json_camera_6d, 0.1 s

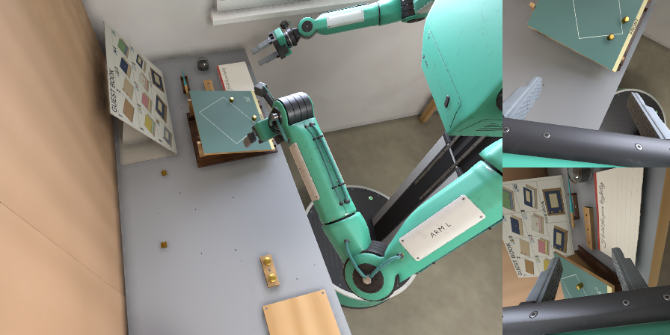R 26 -426 1325, -87 43 24, 39 30 87, 64. L 41 -91 955, -25 16 96, 86 -41 29, 110. Base. Camera 1019, 4 -53 -85
{"right": {"position": [0.026, -0.426, 1.325], "rotation": [-0.304, -0.849, 0.433, 0.388, 0.305, 0.870], "gripper": 0.064}, "left": {"position": [0.041, -0.091, 0.955], "rotation": [-0.439, -0.898, 0.036, 0.864, -0.411, 0.290], "gripper": 0.110}, "base": [0.000, 0.000, 0.000]}

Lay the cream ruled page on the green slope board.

{"right": {"position": [0.027, -0.422, 1.356], "rotation": [-0.247, -0.833, 0.495, 0.371, 0.391, 0.842], "gripper": 0.064}, "left": {"position": [0.041, -0.090, 0.955], "rotation": [-0.440, -0.897, 0.036, 0.864, -0.412, 0.290], "gripper": 0.110}, "base": [0.000, 0.000, 0.000]}
